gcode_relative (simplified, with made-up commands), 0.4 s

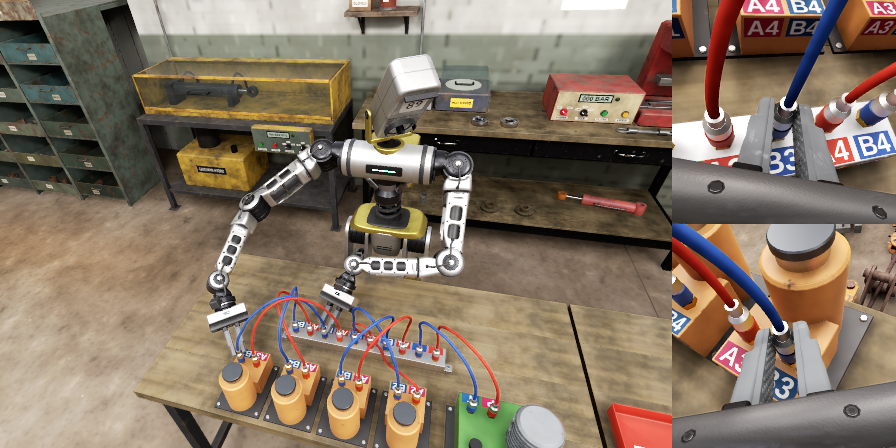R 648 -301 911, 64 56 -52, 66 -75 1, 16. L 487 -95 880, 77 -25 -58, -31 -95 0, 16. Base. Camera 1146 199 1838, -74 -27 -62, -29 95 -6

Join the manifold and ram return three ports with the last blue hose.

T1 G91 G1 X-0.1 Y-0.5 Z-7.9 A-0.3 B0.5 C0.3 S0.0
T2 G91 G1 X-0.9 Y-0.1 Z-8.1 A0.6 B0.6 C-0.1 S0.1
